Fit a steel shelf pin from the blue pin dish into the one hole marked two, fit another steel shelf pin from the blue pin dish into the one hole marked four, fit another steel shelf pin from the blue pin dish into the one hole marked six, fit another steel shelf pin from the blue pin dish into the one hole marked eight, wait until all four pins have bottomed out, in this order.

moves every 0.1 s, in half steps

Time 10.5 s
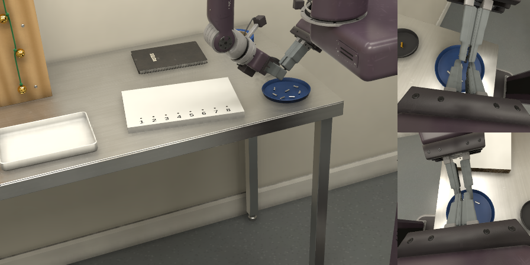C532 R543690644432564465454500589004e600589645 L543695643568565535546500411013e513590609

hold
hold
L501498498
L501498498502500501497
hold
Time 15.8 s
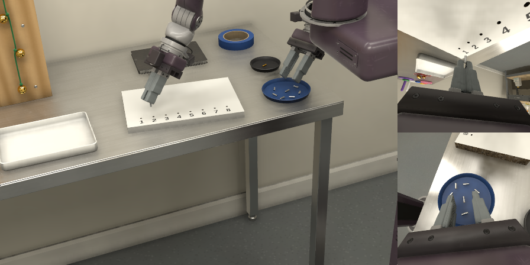C532 R547701647447569451432500574034e600601649 L456695613452577458566500424004e503586615

L507520501
R503498500 L507518501
L507512501
L504506501
hold
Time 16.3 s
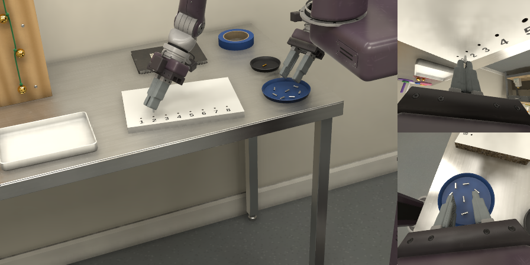C532 R547701648447569451432500574034e600601649 L457699614452577458565500424004e503591616

hold
hold
R498504493500500500480 L501504496500500500490
R495510488 L501510493
R495514488 L501510496
R495516491 L501506498
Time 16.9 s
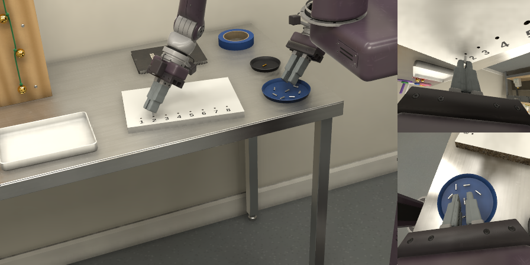C532 R546703646447569451432500574014e599603648 L457701613452577458566500424004e503593616

R496518492 L503502500
R498516493 L504502498
R501512496
R501508498 L501502498
hold
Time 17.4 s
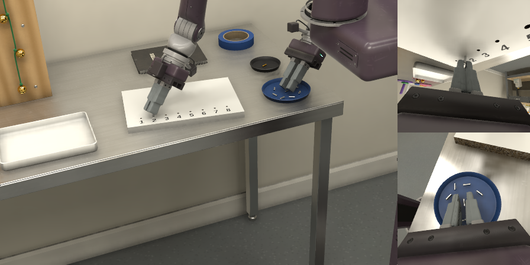C532 R545707645447569451432500574014e599607647 L457702613452577458565500424004e503594616

hold
hold
R503498497 L503500500
L501504498
L501506498
hold
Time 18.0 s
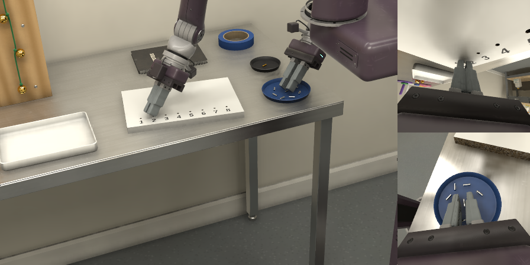C532 R545707645447569451432500574014e598607647 L456703613452577458565500424004e503595616

L504500498
R503498500
hold
hold
R501498498500500500496 L504500498500498500510
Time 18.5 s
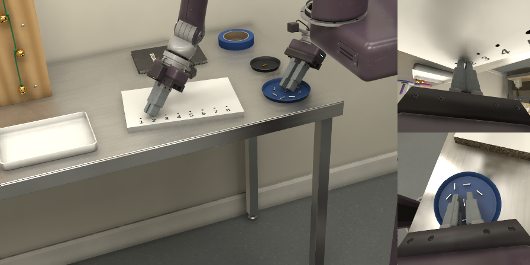C532 R545707645447569451432500574014e598607647 L457703613452577458565500424006e503595616

hold
R503498500500500500497
R504498498502500501497
hold
R501498498500500500497
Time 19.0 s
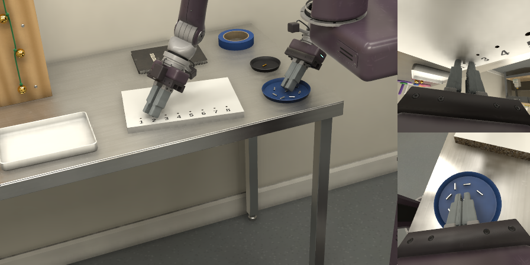C532 R545707645447569451432500574004e599607647 L457704613452577458566500425014e503596616

hold
hold
R503498500500500500506
hold
hold
R503498497
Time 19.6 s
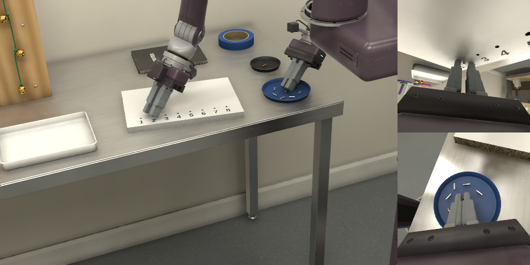C532 R545707645447569451432500574004e598607647 L457704613452577458566500425014e503596616

hold
hold
hold
R503486500 L503486500
R501474498 L509472502
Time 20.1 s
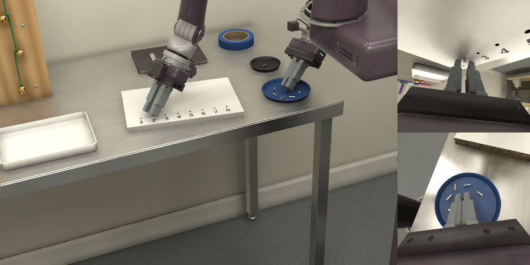C532 R545705645447569451433500574004e598606647 L457702613452577458566500425014e503595616

R501462498499506502500 L525462505508502494500
R501456498497512503500 L542458509516502487500
R500452497497518503500 L555462512524504481500
R498454496496520505500 L561470514528504476500
R495458496496522505500 L565480515529504472500
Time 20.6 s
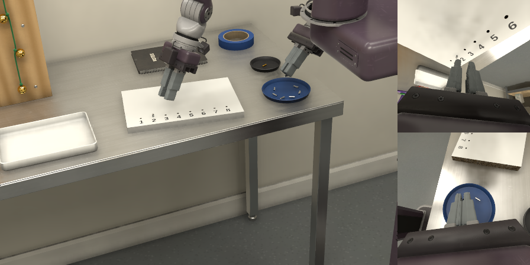C532 R545695644439567457442500582004e599594646 L467694616461588472564504423014e504577615

R495466496496522505500 L567486517529506472500
R498478496496518505500 L568492518529508472500
R500486497499512504500 L570494519529508472500
L571498518527508471500
R501496498 L572498516526508469500
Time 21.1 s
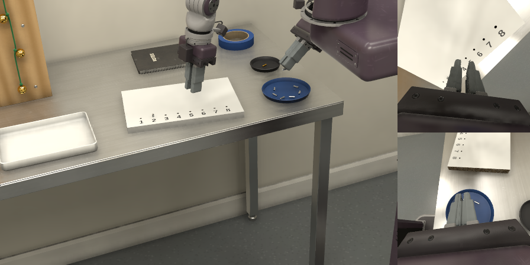C532 R544690644432564465454500589004e600589645 L486692622487599500559508420014e505567610

L574500517526508469500
L574502517526508469500
L573502519524510468500
L573502519522510467500
L573502519521510465500
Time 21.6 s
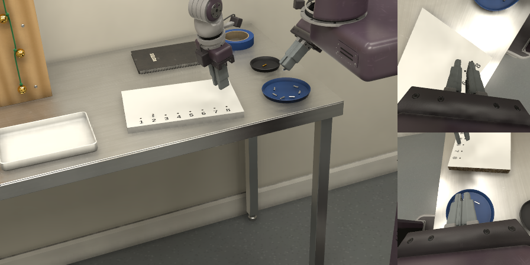C532 R544690644432564465454500589004e600589645 L505692628516597520555508417014e503567608

L573502522519510464500
L573502522518510466500
L572500523517508464500
L572502523518508463500
L570502525516508462500
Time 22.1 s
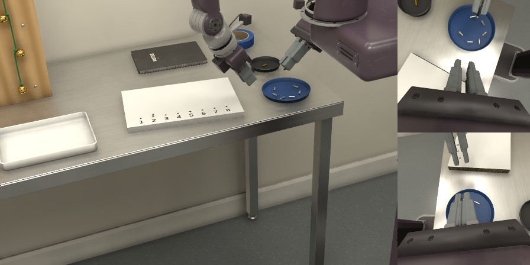C532 R544690644432564465454499589004e600589645 L523693634547583531550504413014e501575609

L571502528516508462500
L569502526515506463500
L565502525513504472500
L560502524508502481500
L549502520
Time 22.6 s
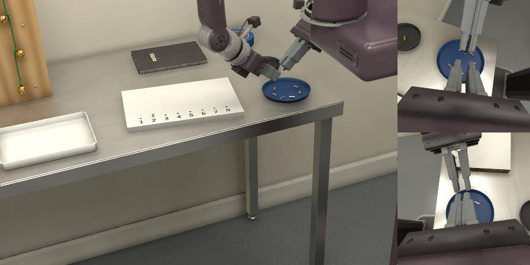C532 R544690644432564465454500589004e600589645 L540694641567565535546500411014e503587614

L533500514503500497500
L519500508
L512500505
hold
hold
hold
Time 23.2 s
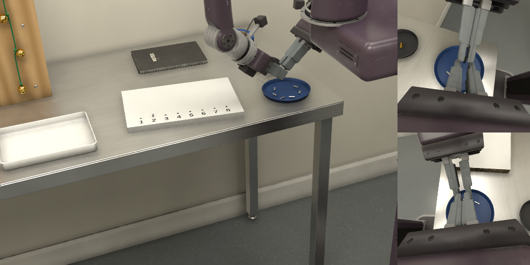C532 R544690644432564465454500589004e600589645 L543695642568565535546500411014e506588617

L501498498500500500496
hold
L503498500
L503498500500500500497
hold
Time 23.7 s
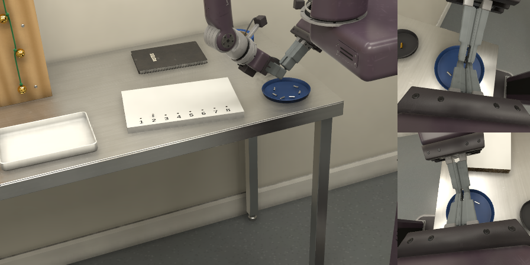C532 R544690644432564465454500589004e600589645 L543695642568564535546500411004e506589617

L503498497500500500497
hold
hold
L503498500500500500506
hold
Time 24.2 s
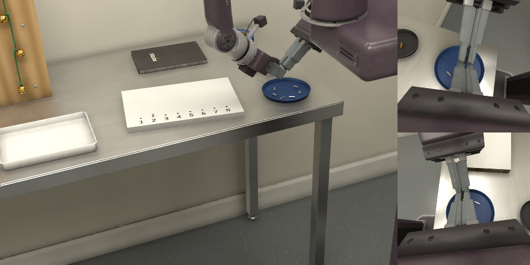C532 R544690644432564465454500589004e600589645 L543695642568564535546500411004e506589617

hold
hold
hold
hold
R501498498500500500530
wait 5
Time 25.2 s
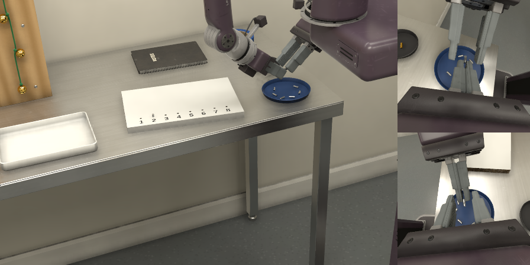C532 R543690644432565465454500589034e600588645 L543695642568564535546500411004e506589617

R513500503 L491498492
R522502505 L480496486500500503500
R515510492 L465494479498500509500
R502518476 L452494476493498518500
R492524470500498500500 L446494474490498525500
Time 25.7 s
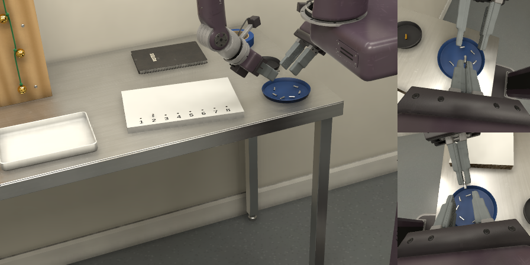C532 R546692642432564465454500589034e601590645 L536694639563569535547501412004e502585613

R489528473500496500500 L444494474486498533500
R493530481501496498500 L444494474486496535500
R498528490501494498500 L445494475483494536500
R501520496 L445494475483494536500
R503512497500496500500 L444494477483496536500
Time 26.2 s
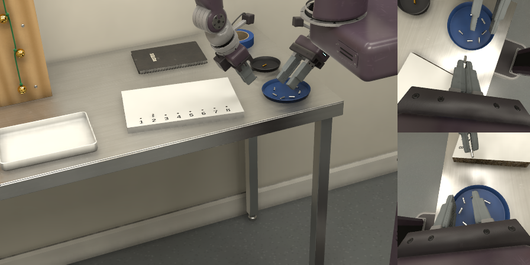C532 R543699638434565462450500587034e598597643 L522693633541587528550505413004e503573610

L444494477482496534500
L444494477482494534500
L444494480482494534500
L444494480480494533500
L444494480479494532500
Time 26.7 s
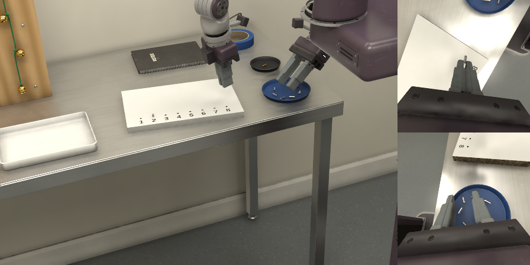C532 R543700638435565461449500586034e598598643 L504692627509599514552507415004e506566610

L445494478479494532500
L444494480478494533500
L444496480476494532500
L443498481476494532500
L444500482476496532500
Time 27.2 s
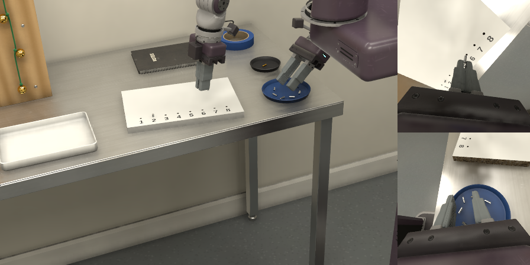C532 R543700638435565461449500586034e598598643 L491691622484599495555505417004e509567613

L446502484476496529500
L447506482476496529500
L450514485474498531500
L455520486476498529500
L469520490481498523500
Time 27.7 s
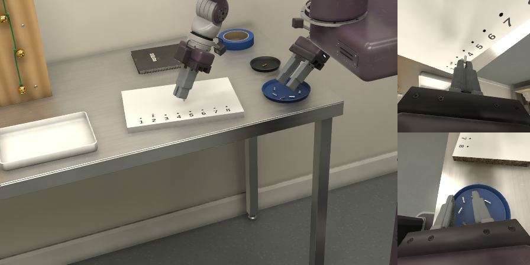C532 R543700638435565461449500586034e598598643 L476694618460588473557501418004e510578618

L485520496487500515500
L497514497492500509500
L501508498
hold
hold
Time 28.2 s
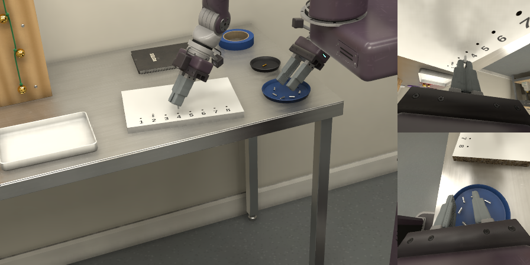C532 R543700638435565461449500586034e598598643 L472699617452581466557500418004e511585620

hold
R497504495500500500480 L499506494500500500490
R493510489 L499512492
R492516488 L499512494
R492516491 L501506498502500501500
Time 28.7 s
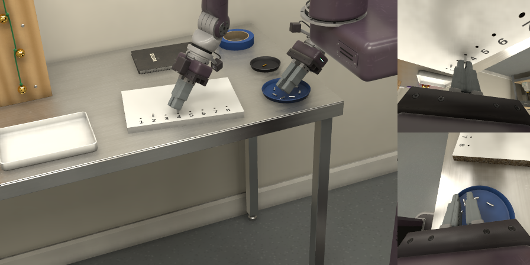C532 R541703636435565461449500586014e597600642 L472701616452581466557500418004e510588620

R496516492 L501502498
R499516494 L503502500
R500512497 L503502500
R501508498 L501502498
L501502498
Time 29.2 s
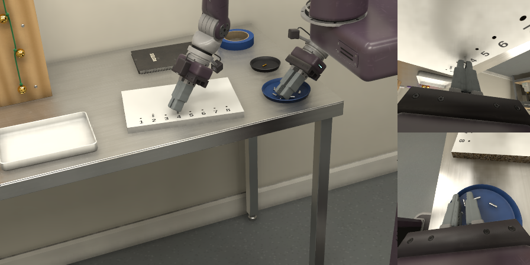C532 R541707635435565461449500586014e596605641 L472702616452581466557500418004e510589620

hold
hold
hold
L503500500
R501498498 L501504498
L501506498
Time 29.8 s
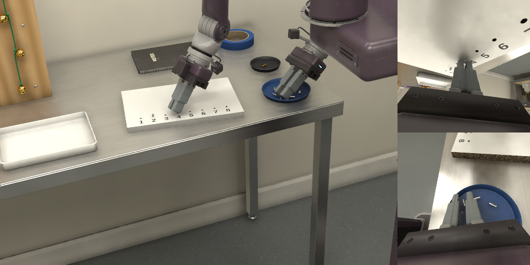C532 R540707635435565461449500586014e596605641 L472703616451581466557500418004e510590620

hold
L503500500
hold
hold
R503498500500500500496 L503500500500500500510
hold
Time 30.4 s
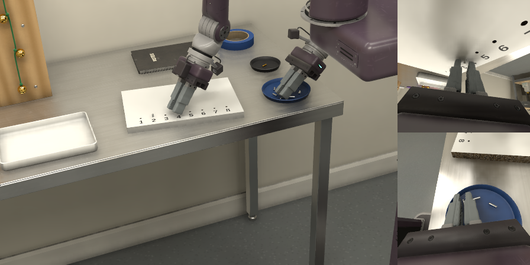C532 R541707635435565461449500586010e596604641 L472704616451580466557500418014e510590620

R501498498500500500497
L503498497
R503498497500500500497
hold
R503498500
hold
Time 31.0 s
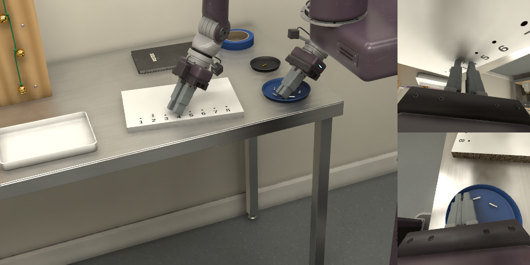C532 R541707635435565461449500586003e596604641 L472704616451580466557500418014e510590620

hold
R501498498502500501506
hold
hold
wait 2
R503486500 L503486500
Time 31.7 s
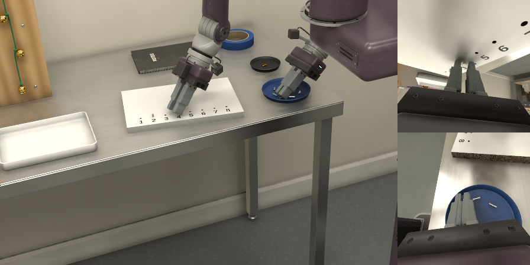C532 R540707635435565462449500586004e596604641 L472704616451580466557500418014e510590620

R504472501 L507474501501500498500
R506458505500502500500 L519462505506500492500
R507448511 L530458507512502486500
R509444518499502502500 L541464510519502480500
R511450525499504502500 L547474513523502475500
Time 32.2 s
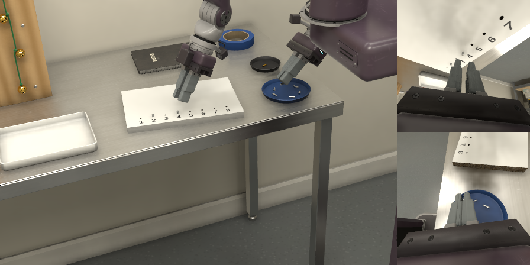C532 R542696638434565463451499587004e597594642 L477695618459587474556502417014e511578619

R511462527499504502500 L551482514524502471500
R509474523499504502500 L554486516524502471500
R507486516 L557492516524504471500
R505492509499502502500 L557494516524504471500
L560498516524504468500
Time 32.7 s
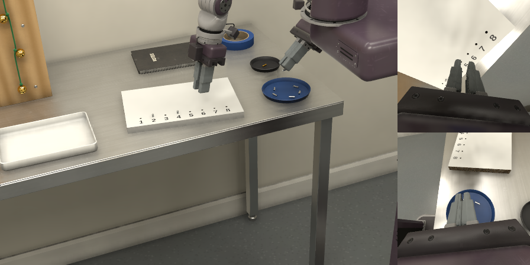C532 R543690644432564464453500589004e600589645 L490693622480598493555505417014e510568613

L558500515524506468500
L560500516521506468500
L561500517521506468500
L561502517521506468500
L560502519520506467500
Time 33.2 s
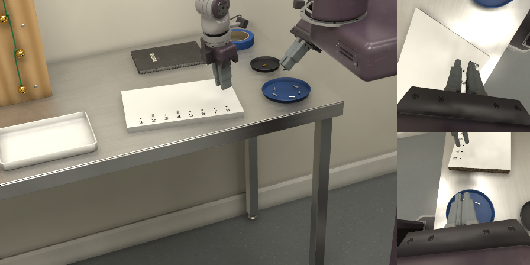C532 R543690644432564465454500589004e600589645 L506693627511598514552506415014e507567610

L559502520520506467500
L560502519518506466500
L560502519518506466500
L560502521517506464500
L559502523517504464500
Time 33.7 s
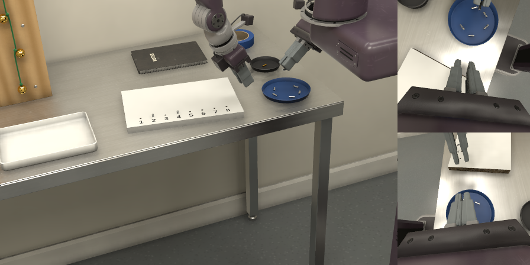C532 R543690644432564465454500589004e600589645 L521694633540587527549504413014e503574610

L559502523517504464500
L559500523517504464500
L559500523515504466500
L556500523512504473500
L555500522508502481500
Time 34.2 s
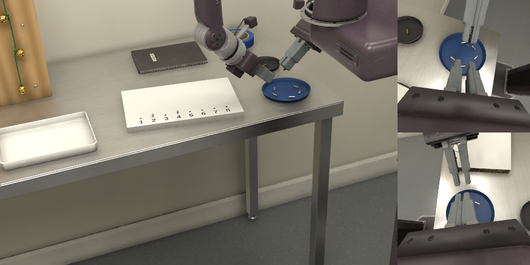C532 R543690644432564465454500589004e600589645 L536695639565568534546500411014e502586613

L547500518
L533500514
L521498509
L512498505
hold
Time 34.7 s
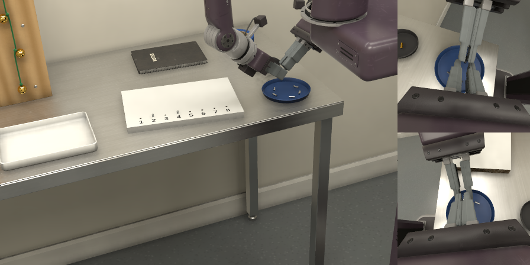C532 R543690644432564465454500589004e600589645 L543695643568565535546500411014e506589617

hold
hold
L503498500501500498496
hold
L501498498500500500497
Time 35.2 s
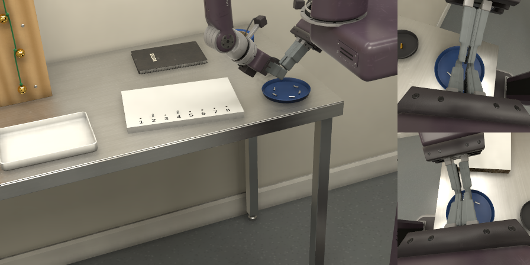C532 R543690644432564465454500589004e600589645 L544695643568564535546500411004e506589616

hold
L503498500500500500497
R504498498501500498506
hold
L501498498500500503506
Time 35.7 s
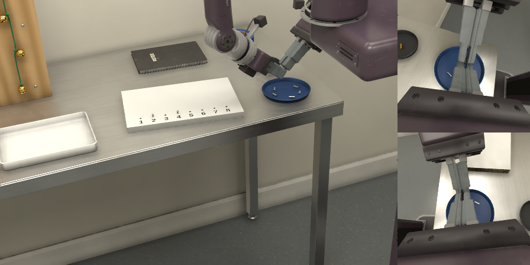C532 R543690644432565465454500589004e600588645 L544695643568564535546500411004e506589616

hold
L501498498500500500500
hold
hold
hold
R503498500499500502530
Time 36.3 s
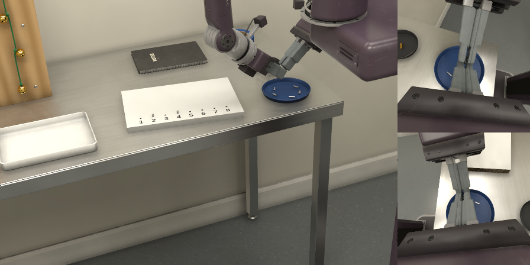C532 R543690644432565465454500589004e600589644 L544695643568564535546500411004e506589616

hold
R503498500500500500500
hold
hold
R501496498
hold
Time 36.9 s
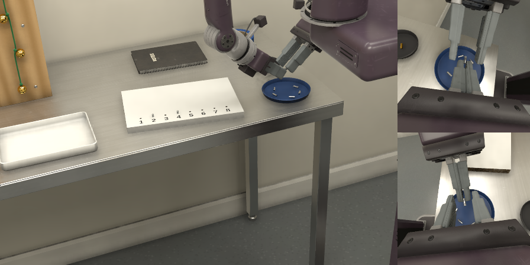C532 R543690644432564465454500589034e600589645 L543695643568564535546500411004e506589616

hold
hold
R512500502 L492498494
R522500505 L482498487500500503500
R526502503 L470498483497500510500
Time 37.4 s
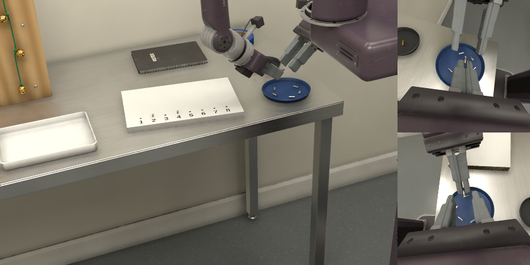C532 R546690645432564465454500589034e601589645 L540695641567565535546501411004e505589615

R524504496500502500500 L461496478493502518500
R520506488501508498500 L457494477488504527500
R514506483503516497500 L457494477486504533500
R508508481501524496500 L457494477483504536500
R507510480499530494500 L458494478483504536500
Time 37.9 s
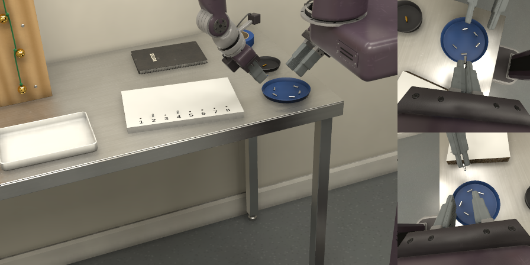C532 R549692642430566473464500593034e602588643 L529694636551582527544502410004e505578613

R505512481501532493500 L457494480485504537500
R504514483502532494500 L457494480485504537500
R504518485502532494500 L457494480482504537500
R505520488502532494500 L457494480482504537500
R505522494502532491500 L456494481485504537500
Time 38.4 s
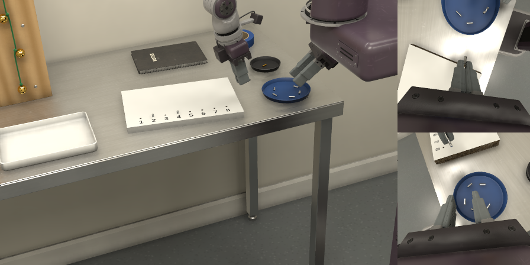C532 R550697637429571496496501600034e599588634 L516693630519597512539503408004e510568614

R504520495502532491500 L457494480485504537500
R503516497501526496500 L457494480485504537500
R503510500501518498500 L457494483484504538500
R504504501501508498500 L459494484484504538500
L459496484485504537500
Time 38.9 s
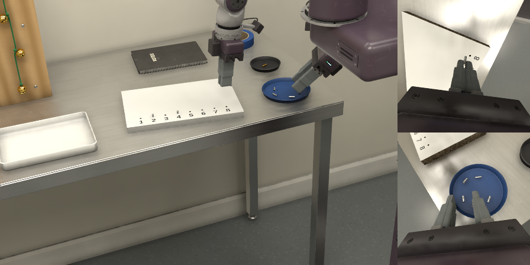C532 R550701637432573508513500599034e596590628 L505692626490599500535503406004e517566616

L457498483485504537500
L458500481485504537500
L460502482485504537500
L462506484485504537500
R501498498 L465512486486504538500
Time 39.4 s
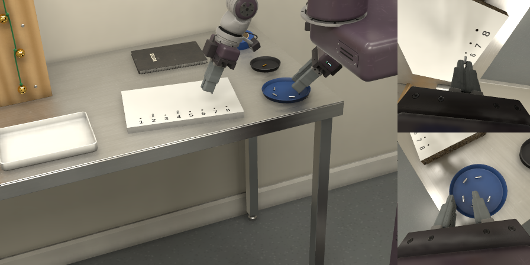C532 R550700637432573509513500599034e596590627 L492693621456589487530501405004e522572620

L469518487486504538500
L479522491489504529500
L489522494492504519500
L498516496497502510500
L501508498
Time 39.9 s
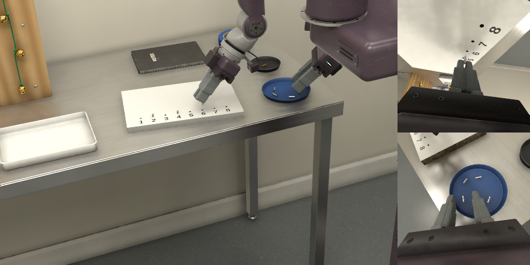C532 R550700637432573509513500599034e596590627 L488698620439577482528500404004e525584624

hold
hold
hold
R496506499500500500480 L499506494500500500490
R490512497 L499514492
R488514495 L499512494
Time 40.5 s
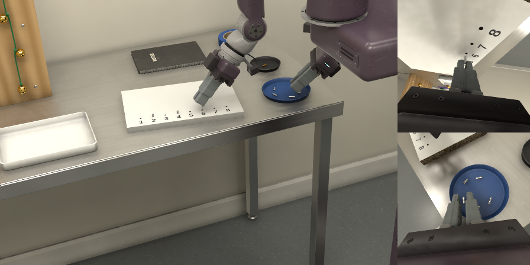C532 R549702637432573508513500599014e595591627 L487700619439577482528500404004e525587624

R491516498 L500506497
R494518498 L501502498
R497516497 L503502500
R498512499 L503502500
R500506500 L501502498
